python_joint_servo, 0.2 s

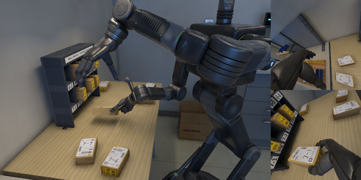R joints 6 2 -20 105 -42 -95 162, 455 -249 884, 84 -18 -51, -45 -78 -45, 74, tips 15 5 124, 24 94 125, 6 94 125, -10 41 58, -21 40 52. L joints 96 27 -74 87 -118 89 -123, 566 95 1203, 0 0 -100, -100 0 0, 96, tips 15 12 123, 21 -106 124, 4 -106 125, -13 -107 122, -28 -104 102. Torso joints 383. Base. Camera 641 686 1412, -30 -87 -40, -94 33 -3
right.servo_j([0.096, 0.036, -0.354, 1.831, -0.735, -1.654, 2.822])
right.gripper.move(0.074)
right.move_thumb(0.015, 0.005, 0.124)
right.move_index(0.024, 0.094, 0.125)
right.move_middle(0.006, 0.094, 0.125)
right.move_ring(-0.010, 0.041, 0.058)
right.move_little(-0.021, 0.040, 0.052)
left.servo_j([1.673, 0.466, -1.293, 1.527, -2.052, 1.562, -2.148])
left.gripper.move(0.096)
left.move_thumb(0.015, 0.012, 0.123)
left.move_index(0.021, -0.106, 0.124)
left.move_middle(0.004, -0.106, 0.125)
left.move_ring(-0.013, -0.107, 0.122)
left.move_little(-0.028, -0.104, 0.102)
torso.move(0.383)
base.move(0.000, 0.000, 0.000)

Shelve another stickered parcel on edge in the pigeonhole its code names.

right.servo_j([0.039, 0.024, -0.243, 1.990, -0.537, -1.546, 2.875])
right.gripper.move(0.059)
right.move_thumb(0.016, 0.029, 0.122)
right.move_index(0.023, 0.082, 0.126)
right.move_middle(0.006, 0.082, 0.124)
right.move_ring(-0.010, 0.042, 0.056)
right.move_little(-0.021, 0.041, 0.052)
left.servo_j([1.674, 0.466, -1.293, 1.526, -2.051, 1.562, -2.148])
